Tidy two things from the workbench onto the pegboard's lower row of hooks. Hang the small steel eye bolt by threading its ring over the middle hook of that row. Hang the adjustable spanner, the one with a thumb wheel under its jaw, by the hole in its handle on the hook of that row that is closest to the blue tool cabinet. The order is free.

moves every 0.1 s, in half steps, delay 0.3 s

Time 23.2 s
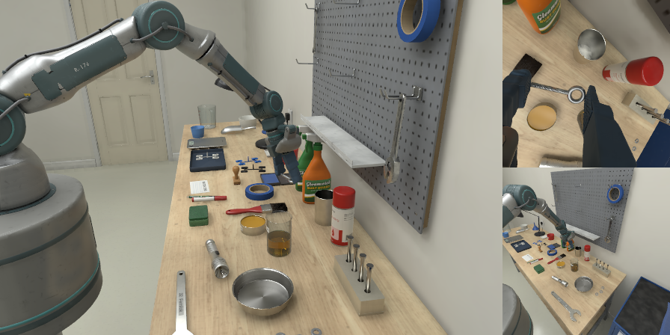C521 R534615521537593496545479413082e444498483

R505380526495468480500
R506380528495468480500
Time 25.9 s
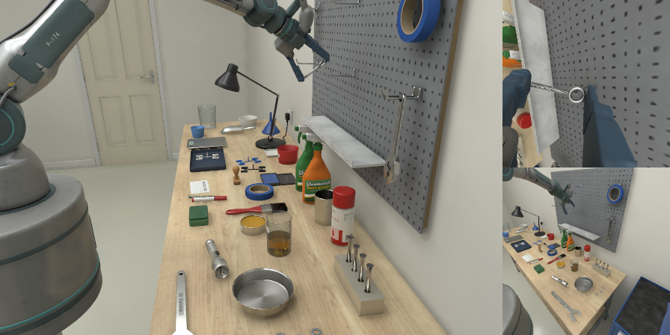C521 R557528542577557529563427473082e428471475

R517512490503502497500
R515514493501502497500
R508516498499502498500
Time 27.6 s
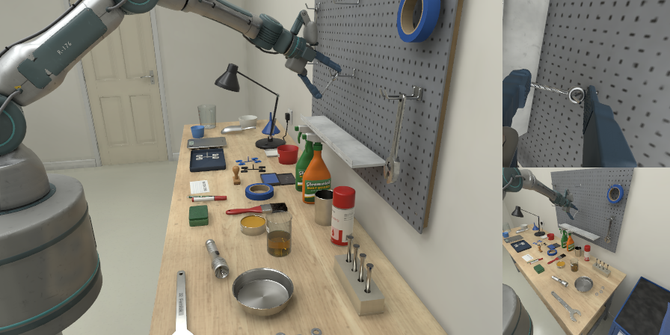C521 R567538543586546521544411512082e434481481

hold
hold
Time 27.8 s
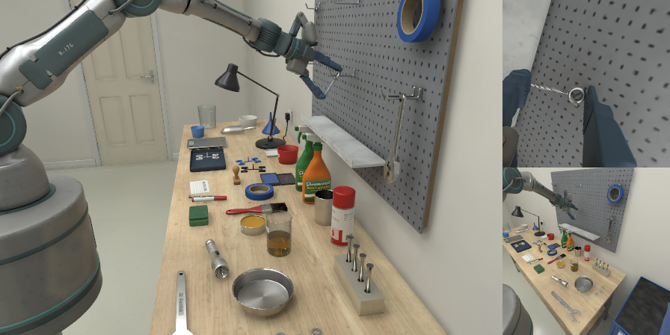C521 R569538544588543519538411524082e435483482

hold
R496498500
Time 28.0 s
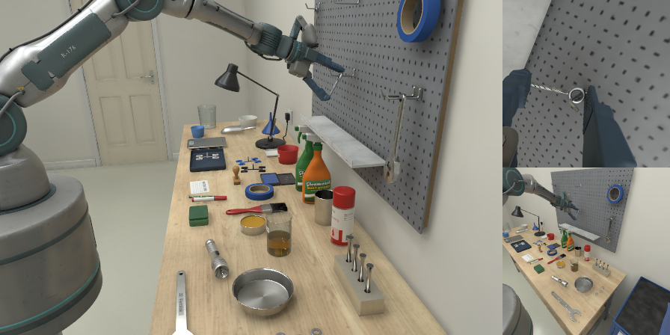C521 R570539545590540518534411530082e435484482

hold
R496498500500500500510
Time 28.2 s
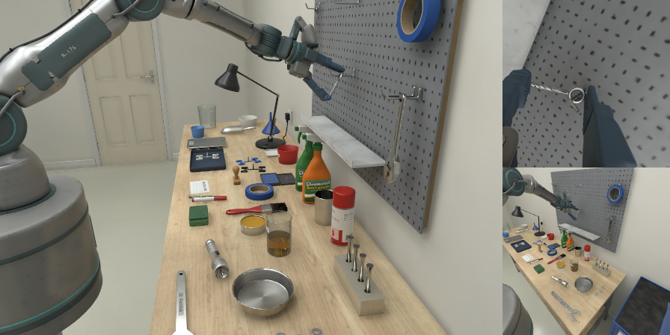C521 R570538544590540518534411530082e435484482

hold
hold
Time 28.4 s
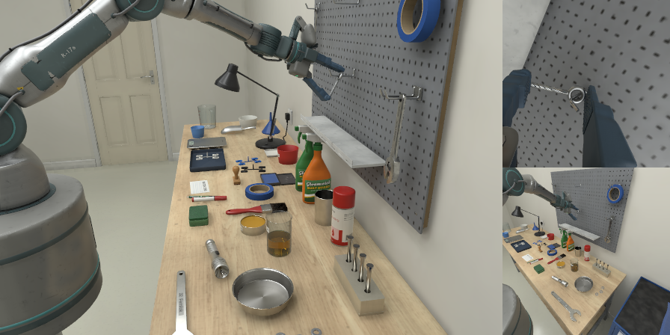C521 R570538545590540518534411530082e435484482

hold
R488492497
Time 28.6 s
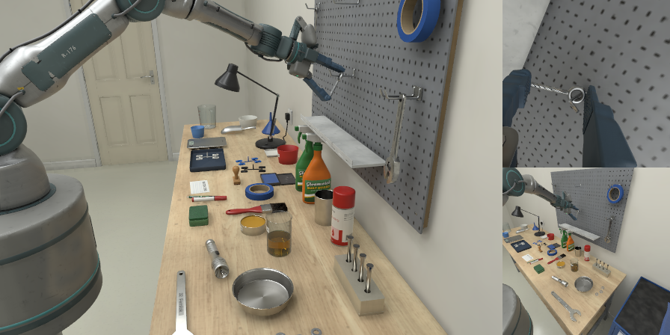C521 R570539545590540518534411530089e435484482

R476482496
R457470493498500501500
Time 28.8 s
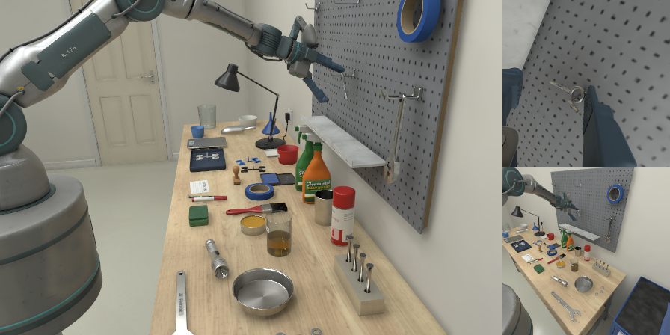C521 R570538545590540518534411530090e435484482

R432462487499500503500
R413460483498502505500
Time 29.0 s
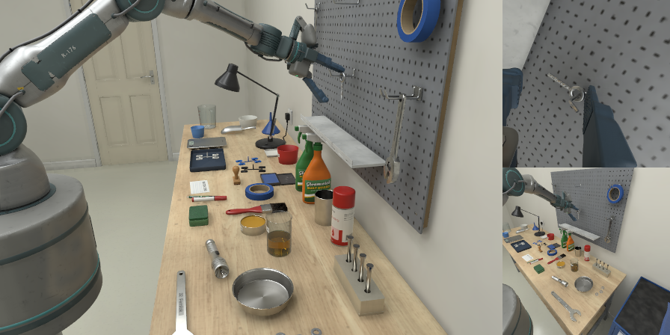C521 R570538545590540518534411530090e435484482

R403458480
R406460481497502503500
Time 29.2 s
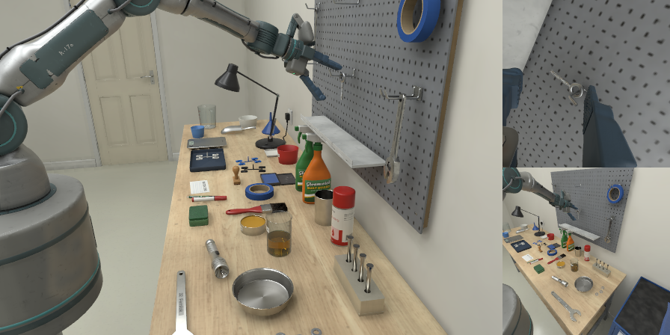C521 R565535544590541518534411530090e430476480

R410462482
R424468484
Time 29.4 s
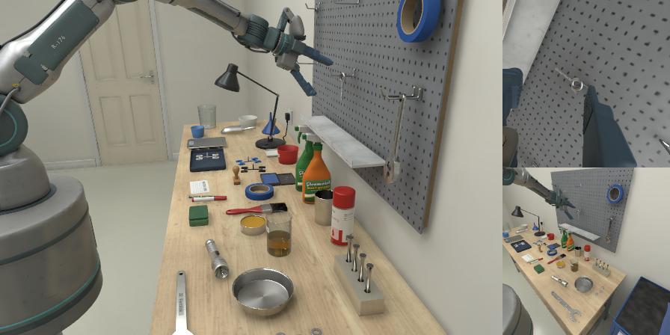C521 R556531542589542517536412531090e423469478

R444476488
R466486493
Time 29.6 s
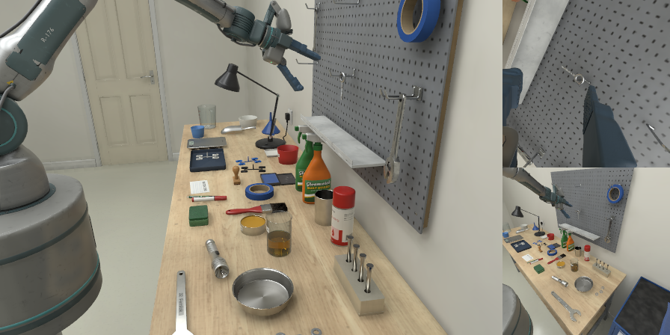C521 R546527540589543517536412531090e416462475

hold
hold
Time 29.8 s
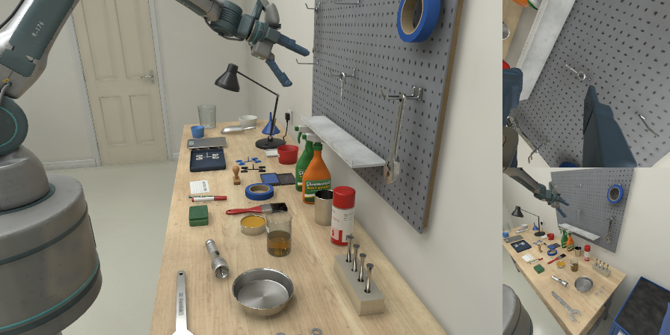C521 R539524538589543517536412531090e411459473

R497496499
hold
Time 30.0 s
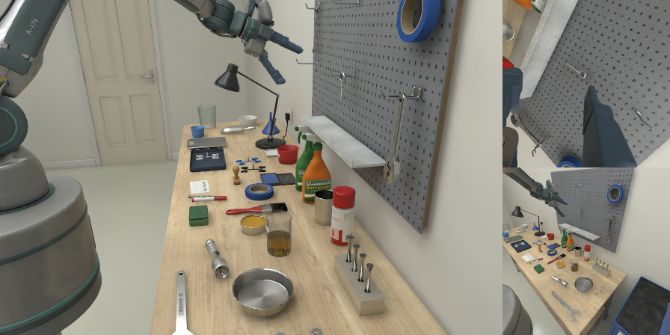C521 R536523538589543517537412531090e410458472

hold
hold
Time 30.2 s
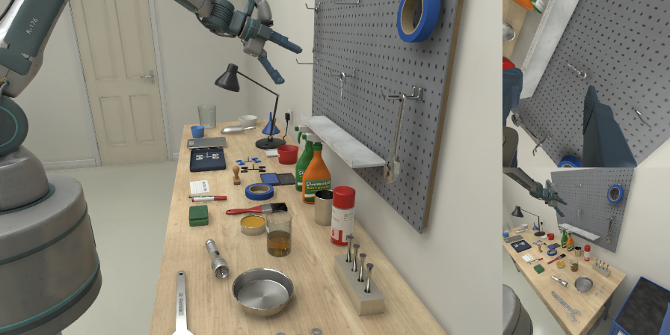C521 R537523538589543516537412531090e410458472

hold
hold
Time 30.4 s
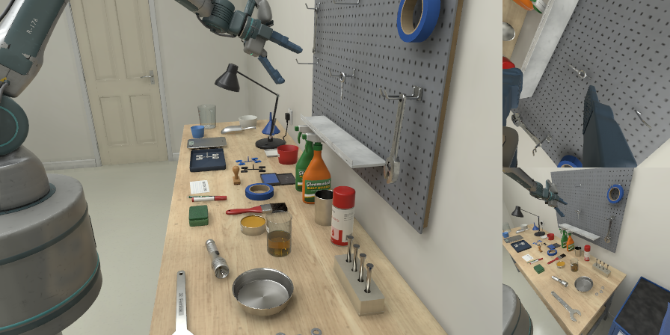C521 R536523538589543516537412531090e410458472

hold
hold
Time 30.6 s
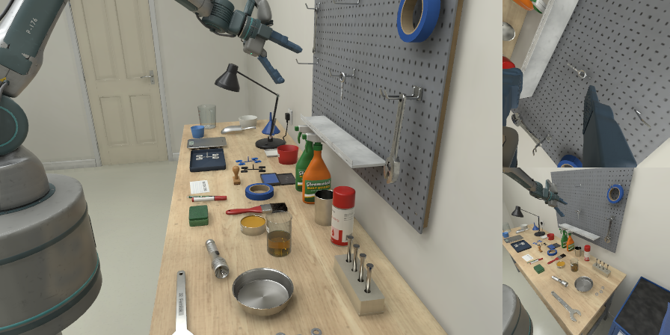C521 R536523538589543516537412531090e410458472

hold
hold
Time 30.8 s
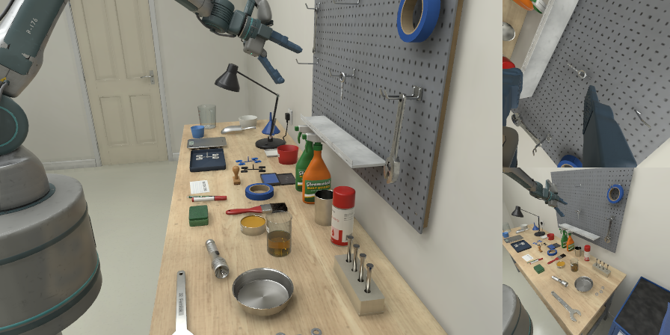C521 R536523538589543516537412531090e410458472

hold
hold
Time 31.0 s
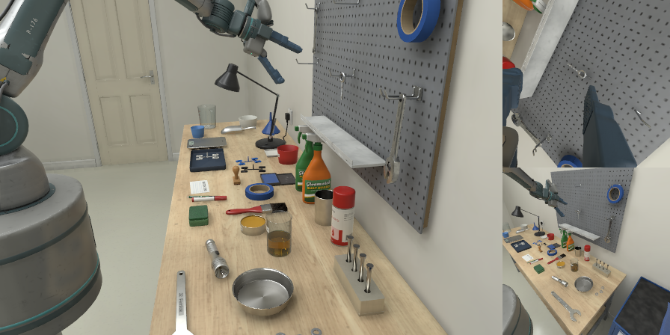C521 R536523538589543516537412531090e410458472

hold
hold
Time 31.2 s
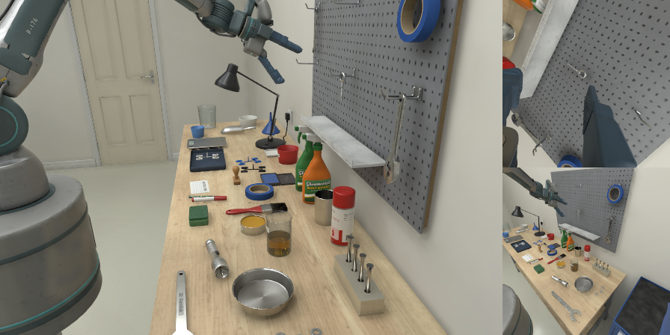C521 R536523538589543516537412531090e410458472

done
